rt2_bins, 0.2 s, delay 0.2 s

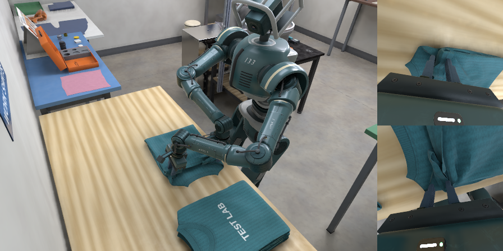R 265 133 841, 0 -13 -99, 9 -99 13, 28. L 491 149 849, 13 -20 -97, 9 -97 21, 26. Base. Camera 743 958 1751, -29 -73 -61, -93 36 2

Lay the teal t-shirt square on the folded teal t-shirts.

0 127 136 130 136 129 128 184 127 136 130 136 129 128 185 128 128 128
